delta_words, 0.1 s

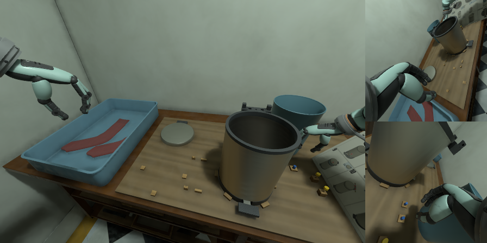R 426 387 369, 1 100 2, -74 -1 67, 24, tips 12 21 104, 20 58 106, 5 58 105. L -245 146 269, -1 100 0, -71 0 -71, 24, tips 12 -21 104, 18 -57 106, 3 -57 105. Base. Camera 1332, -3 56 82, 100 5 0

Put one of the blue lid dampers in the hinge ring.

R right 5 down 45 away 3 tipnear 1 cw 2 tipleft 1 open 1t500500500m500499499 L right 0 open 1t500501500i500499500m500500500 B500500500
